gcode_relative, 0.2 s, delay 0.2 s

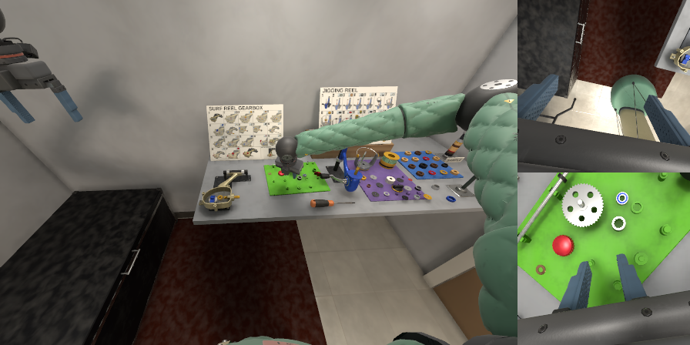R 739 -197 870, 32 -23 -92, -59 -81 0, 33. L 603 498 1233, 0 0 -100, 0 -100 0, 110. Base. Head -4 41. Camera 128 -4 1427, 75 -5 -66, -7 -100 0

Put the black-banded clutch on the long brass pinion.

T1 G91 G1 X6.6 Y-14.6 Z-8.6 A-0.9 B-1.9 C4.7 S33.4
